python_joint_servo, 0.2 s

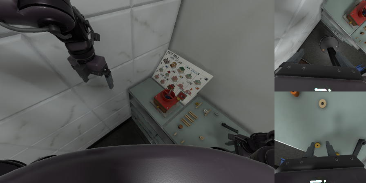R joints 68 112 -120 101 -40 -1 11, 152 -568 64, 0 0 -100, 91 -41 -1, 38. L joints 150 35 -124 120 -71 43 147, 393 147 441, 0 0 -100, -34 -94 0, 110. Torso joints 883. Base. Camera 125 -6 744, 58 -2 -82, -4 -100 0
right.servo_j([1.188, 1.948, -2.089, 1.767, -0.690, -0.012, 0.200])
right.gripper.move(0.038)
left.servo_j([2.617, 0.614, -2.163, 2.094, -1.243, 0.749, 2.573])
left.gripper.move(0.110)
torso.move(0.883)
base.move(0.000, 0.000, 0.000)

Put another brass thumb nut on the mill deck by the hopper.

right.servo_j([1.211, 1.958, -2.156, 1.726, -0.642, 0.008, 0.079])
left.servo_j([2.614, 0.616, -2.164, 2.096, -1.241, 0.745, 2.574])
torso.move(0.885)
